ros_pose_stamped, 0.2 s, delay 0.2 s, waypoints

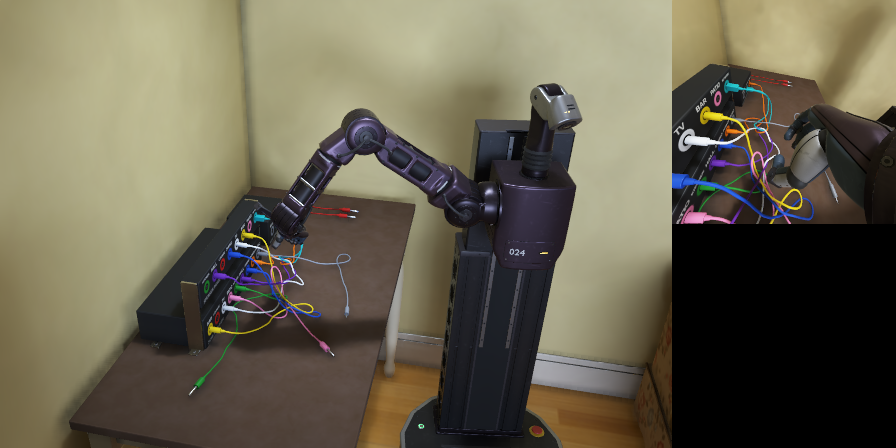R 15 -611 198, -23 -41 -88, -87 49 0, 14, tips 15 20 90, 14 58 91, 5 37 62, -8 34 56, -18 33 50. Base. Camera 1453 -410 1054, -88 -4 -48, -5 100 1
pose: {position: {x: 0.0146, y: -0.6109, z: 0.1978}, orientation: {x: 0.490, y: -0.838, z: 0.121, w: 0.208}}
gripper: {position: 0.0142}
thumb: {thumb_x: 0.0146, thumb_y: 0.0204, thumb_z: 0.0901}
index: {index_x: 0.0141, index_y: 0.0579, index_z: 0.0915}
middle: {middle_x: 0.0051, middle_y: 0.0366, middle_z: 0.0623}
ring: {ring_x: -0.0083, ring_y: 0.0342, ring_z: 0.0555}
little: {little_x: -0.0180, little_y: 0.0328, little_z: 0.0501}
base: {forward: 0.0000, left: 0.0000, turn_left: 0.000}

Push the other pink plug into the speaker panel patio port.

pose: {position: {x: 0.0146, y: -0.6112, z: 0.1974}, orientation: {x: 0.491, y: -0.837, z: 0.123, w: 0.208}}
gripper: {position: 0.0135}
thumb: {thumb_x: 0.0143, thumb_y: 0.0204, thumb_z: 0.0900}
index: {index_x: 0.0141, index_y: 0.0582, index_z: 0.0913}
middle: {middle_x: 0.0047, middle_y: 0.0361, middle_z: 0.0635}
ring: {ring_x: -0.0083, ring_y: 0.0342, ring_z: 0.0556}
little: {little_x: -0.0173, little_y: 0.0331, little_z: 0.0486}
base: {forward: 0.0496, left: 0.0134, turn_left: -0.109}
